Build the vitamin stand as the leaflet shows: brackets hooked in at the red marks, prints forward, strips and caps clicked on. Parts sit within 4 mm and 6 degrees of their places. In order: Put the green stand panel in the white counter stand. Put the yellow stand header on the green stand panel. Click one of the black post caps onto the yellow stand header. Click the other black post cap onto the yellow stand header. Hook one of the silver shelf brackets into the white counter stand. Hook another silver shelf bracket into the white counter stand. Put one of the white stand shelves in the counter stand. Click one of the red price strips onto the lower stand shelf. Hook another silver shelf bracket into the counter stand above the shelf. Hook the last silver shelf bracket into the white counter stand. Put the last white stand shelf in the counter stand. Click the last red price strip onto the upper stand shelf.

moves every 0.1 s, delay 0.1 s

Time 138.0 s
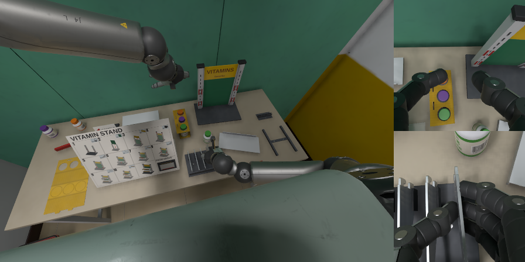C557 R516679332484581556597503524000t500493643i523507646m500506646r477505646e611612284 L480606384503571571599488508025t500522645i523398629m500480647r477398629e422516301

R500488499 L499499499
R499494499
R499498498
hold
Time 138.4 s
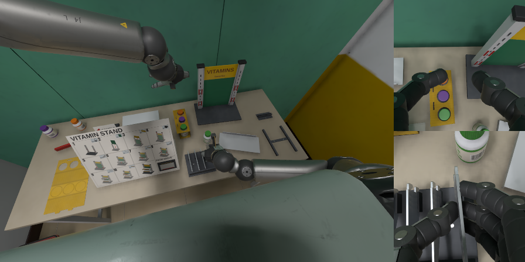C557 R516674332484581556597503523000t500493643i523507646m500506646r477506646e613611283 L480606385503571571599488508025t500522645i523398629m500480647r477398629e422516301

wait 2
R499491501
R498481505501501499500
R495469510
R493459514501501498500
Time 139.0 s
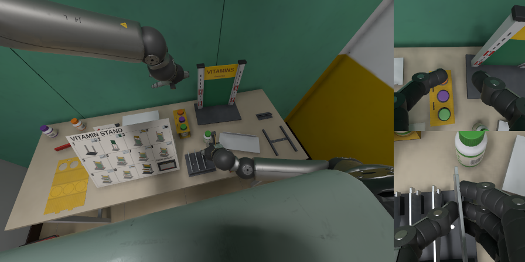C557 R516671334485581557597502523000t500493643i523507646m500506646r477506646e613611283 L480606385503571571599488508025t500522645i523398629m500480647r477398629e422516301

R495456515501502497500
R495458519502502498500
R495474525501502498500
R495492533501502498500
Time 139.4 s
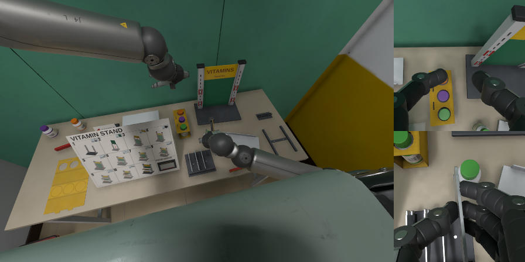C557 R515653341488580558598499521000t500493643i523507646m500506646r477505646e605620276 L480606385503571571599488508025t500522645i523398629m500480647r477398629e422516301

R494507539502502498500
R494515544503502498500
R494519543502502498500
R494520544502502498500t500532477m500479489r500479489
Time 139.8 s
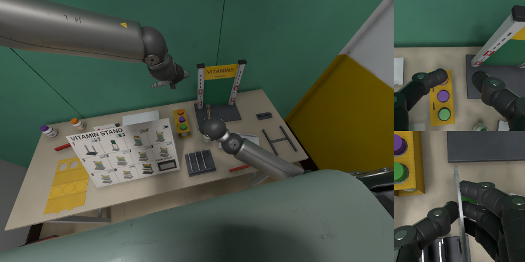C557 R513654358493580560598496518000t500493643i523507646m500506646r477505646e593627277 L480606385503571571599488508025t500522645i523398629m500480647r477398629e422516301

R494520544e476502518
R494519543502501498500e477499521
R495519544502502498500e475497523
R494520544502502498500
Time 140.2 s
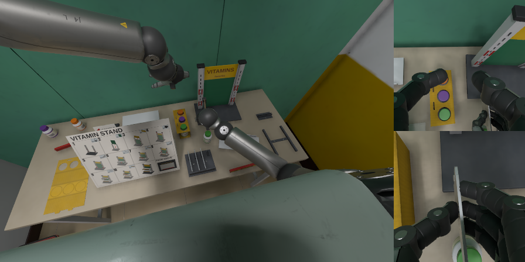C557 R511663378497579561599492515000t500493643i523507646m500506646r477505646e582628285 L480606384503571571599488508025t500522645i523398629m500480647r477398629e422516301

R494520544502502498500
R495518542502502499500
R497512532502501499500
R498508522
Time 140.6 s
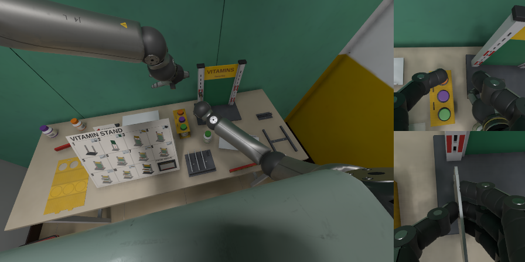C557 R508673397501578562599489512000t500493643i523507646m500506646r477505646e570626294 L480606384503571571599488508025t500522645i523398629m500480647r477398629e422516300

R499503510
R500499502
hold
hold
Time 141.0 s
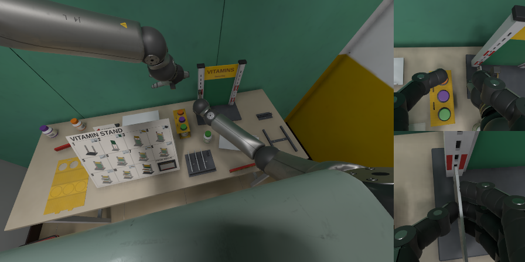C557 R507675403501578563599489512000t500493643i523507646m500506646r477505646e566624297 L480606384503571571599488508025t500522645i523398629m500480647r477398629e422516300

hold
hold
hold
R500499500
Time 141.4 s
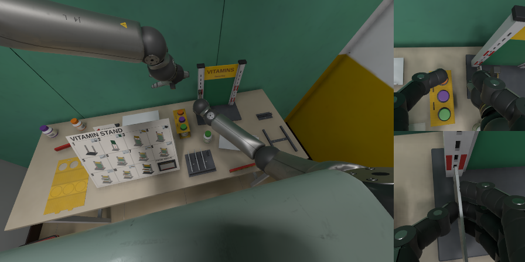C557 R507675403501577563599489512000t500493643i523507646m500506646r477505646e566624298 L480606384503571571599488508025t500522645i523398629m500480647r477398629e422516300

hold
hold
hold
R500500502499501500500
R500501506496501499500
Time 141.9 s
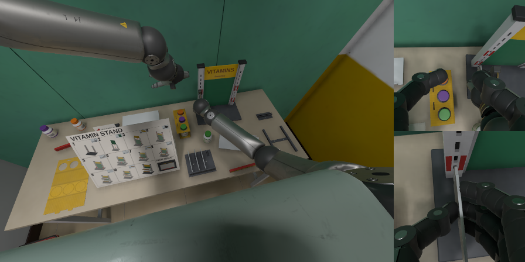C557 R507675404501578563599489511000t500493643i523507646m500506646r477505646e566624298 L480606384503571571599488508025t500522645i523398629m500480647r477398629e422516300

R500502508496501499500
R499503508497501500500
R499503505498500500500
R499502504499500500500
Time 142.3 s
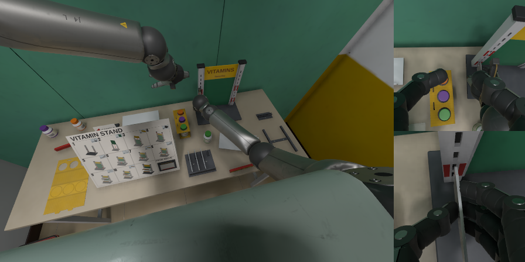C557 R507677407503581559599489511000t500493643i523507646m500506646r477505646e561622300 L480606384503571571599488508025t500522645i523398629m500480647r477398629e422516300

R500501503
R500500502
R499500501
R499498501
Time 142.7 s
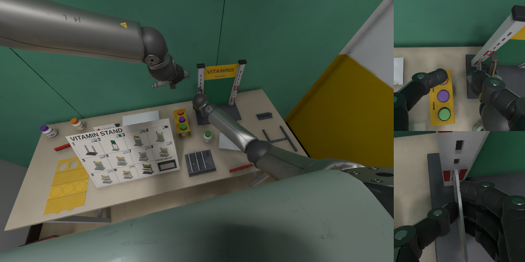C557 R507678409503581558599489511000t500493643i523507646m500506646r477505646e559621302 L480606384503571571599488508025t500522645i523398629m500480647r477398629e422516300

hold
R500498499
Rt500532478i500481491m500479488r500478488
hold
hold
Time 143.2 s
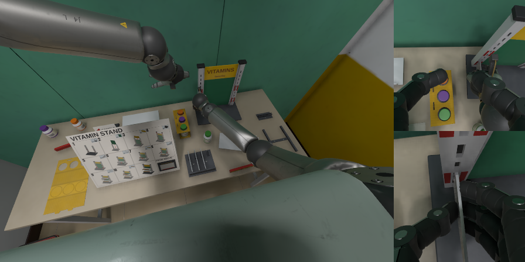C557 R507678410503581558599489511000t500493643i523507646m500506646r477505646e559621302 L480606384503571571599488508025t500522645i523398629m500480647r477398629e422516300

R500499500
R499499502
R499500503
R500502502e497495506
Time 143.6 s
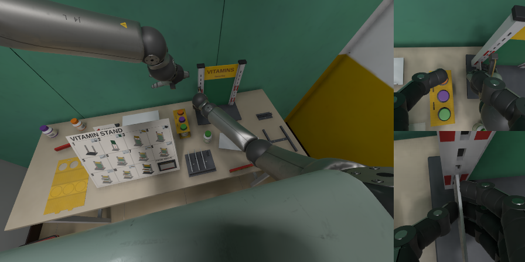C557 R507678410503581558599489511000t500493643i523507646m500506646r477505646e559621303 L480606384503571571599488508025t500522645i523398629m500480647r477398629e422516300

R500503502
R500505502
R500505501500500501500
R500504501
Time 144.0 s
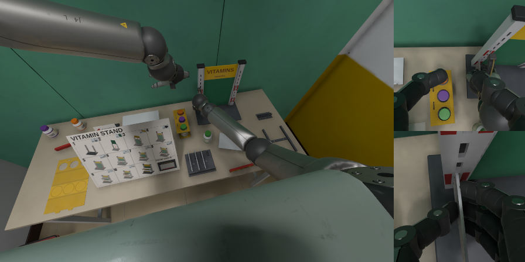C557 R506680411503581558599489511000t500493643i523507646m500506646r477505646e558620304 L480606385503571571599488508025t500522645i523398629m500480647r477398629e422516301

R501503501
R501502501
hold
hold
Rt500517491i500490496m500489495r500489495
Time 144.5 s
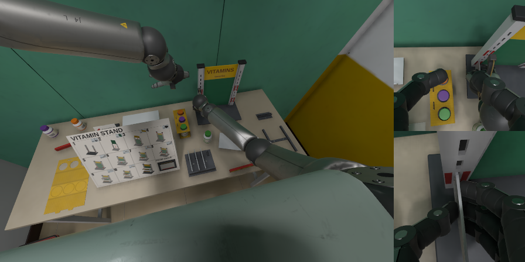C557 R506681411502581558599489511000t500492644i523508646m500507646r477506646e558620304 L480606385503571571599488508025t500522645i523398629m500480647r477398629e422516301

Rt500499500i500499500m500499500r500499500
Ri500501500m500501500r500501500
hold
Rt500500499i500501500m500501500r500501500
hold
Rt500496500i500505500m500505500r500505500
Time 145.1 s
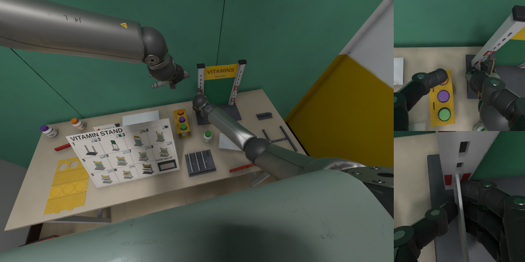C557 R507681411502581558599489511001t500490644i523509647m500509646r477508647e558620303 L480606384503571571599488508025t500522645i523398629m500480647r477398629e422516300

Rt500492501i500507500m500508500r500510499
Rt500491501i500506500m500506500r500508499
Rt500495501i500503500r500505500
hold
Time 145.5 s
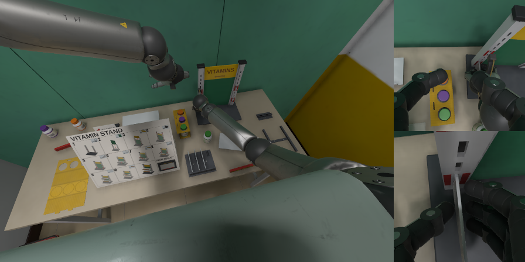C557 R507681411502581558599489511013t500484644i523515647m500515646r477515646e558620303 L480606384503571571599488508025t500522645i523398629m500480647r477398629e422516300

hold
hold
R499497498
R499493496
R500490493
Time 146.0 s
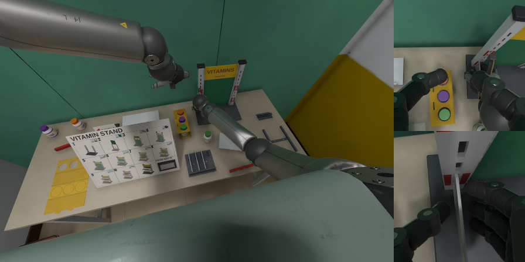C557 R507681411502581558599489511016t500482645i523516647m500515646r477516646e558620303 L480606384503571571599488508025t500522645i523398629m500480647r477398629e422516300

R501485490
R501479489
R501476485
R501476479500499500500
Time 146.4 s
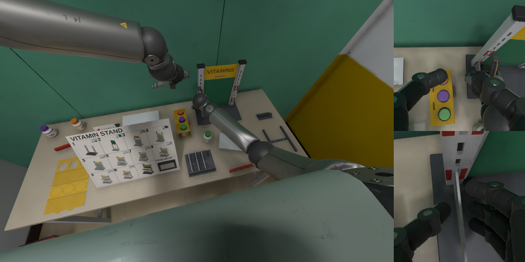C557 R507675407502581558599490511016t500482645i523516647m500515646r477516646e561622301 L480606384503571571599488508025t500522645i523398629m500480647r477398629e422516300

R500478469
R499482458500498501500
R498483450
R500484449500498501500
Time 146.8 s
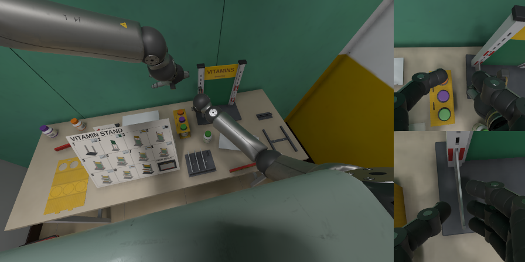C557 R507665392500581558599491513016t500482645i523516647m500515646r477516646e572627290 L480606384503571571599488508025t500522645i523398629m500480647r477398629e422516300

R499486448500497501500
R499488449
R499495448500498501500
R500506449500498501500
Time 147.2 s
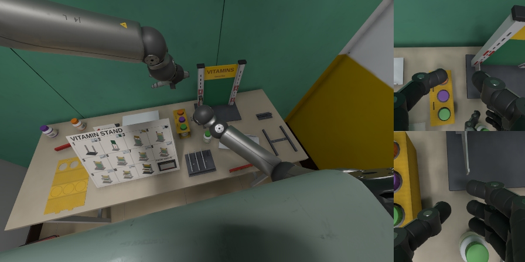C557 R507659372497581559598492516016t500482645i523516647m500515646r477516646e581628285 L480606384503571571599488508025t500522645i523398629m500480647r477398629e422516301

R501514450500498501500
R501518450500498500500
R500518452500498501500
R500517455500498501500
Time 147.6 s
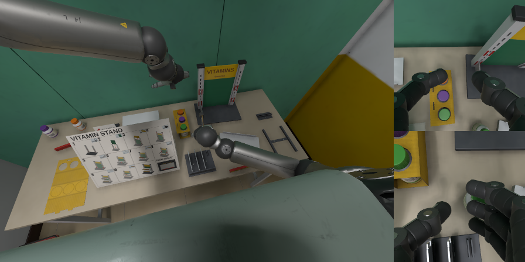C557 R507664350494581559598493519016t500482645i523516647m500515646r477516646e596621287 L480606384503571571599488508025t500522645i523398629m500480647r477398629e422516301

R499516459499498501500
R499512468
R499508476
R500503487
